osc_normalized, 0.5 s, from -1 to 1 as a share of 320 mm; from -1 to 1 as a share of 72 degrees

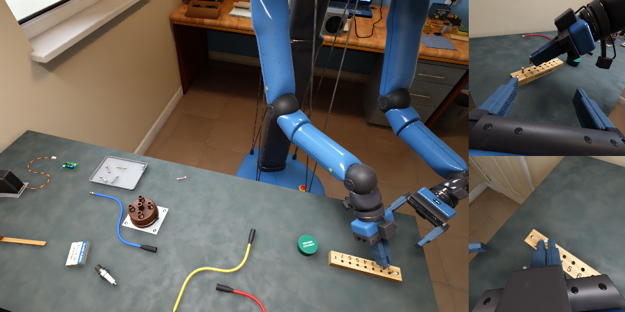R 685 15 65, 66 27 -70, 38 -93 0, 6. L 612 110 75, 36 -87 -34, -92 -38 0, 94. Base. Camera 849 -411 708, -65 11 -75, 13 99 3

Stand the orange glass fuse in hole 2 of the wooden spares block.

[0.004, 0.003, -0.012, 0.000, 0.000, 0.000, 0.87, 0.000, 0.000, 0.000, 0.000, 0.000, 0.000, -1.00, 0.000, 0.000, 0.000]
